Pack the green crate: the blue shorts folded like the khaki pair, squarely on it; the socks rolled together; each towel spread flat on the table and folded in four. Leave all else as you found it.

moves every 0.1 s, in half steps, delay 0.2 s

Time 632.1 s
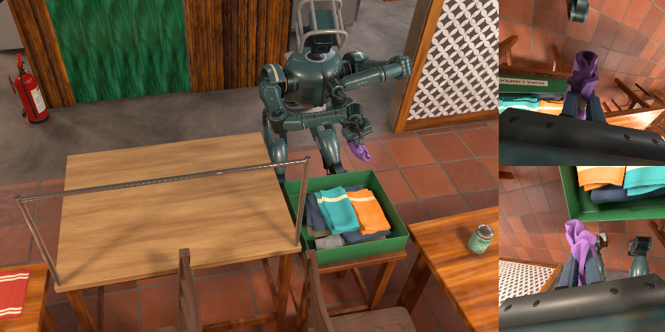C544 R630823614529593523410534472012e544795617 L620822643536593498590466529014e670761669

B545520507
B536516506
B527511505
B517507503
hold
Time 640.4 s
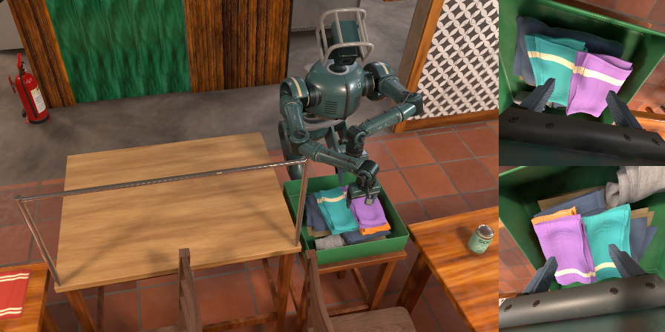C544 R617840555507599514403510480088e555797595 L613838588505599484598499521088e673779638

R481462508 L497460527
R490480502 L499478513
hold
R500500500
hold
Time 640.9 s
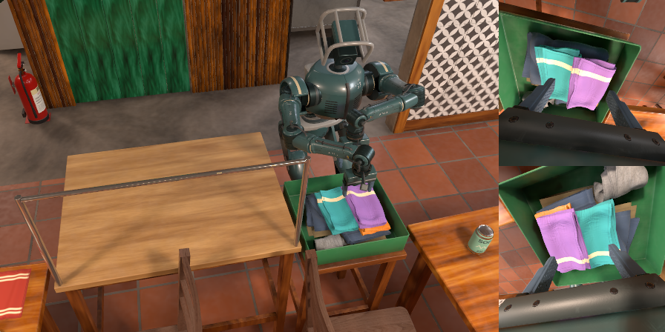C544 R612829557508599512402510481088e551793596 L612827595505599487598497519088e674773640

R497500502500502500503 L501500502500502500503
R486496512499508498500 L508494514499508498500
R471490525500516497504 L518486529498514497504
R455482541499524496500 L529476545494522495500
R445478553499530496505 L537470557493528493505
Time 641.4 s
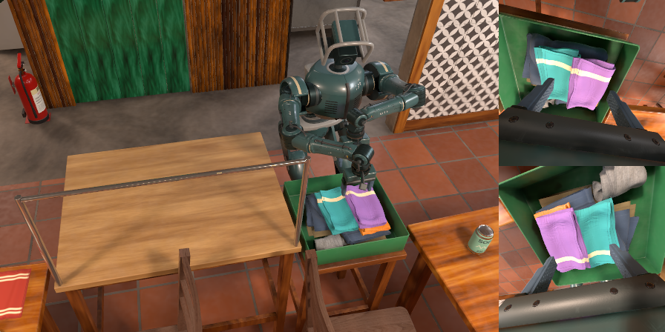C544 R610829558509599512402510485095e546793596 L614826596506599486599497516095e677772641

R445476558501534494500e410498521 L540470560493532493500
R451478559501536494500 L538476559494530495500
R460480557501536494500 L535480554495528496500
R467480557501534494503 L533484550493524497503e549484532
R471480557501534494500 L532486549494522499500
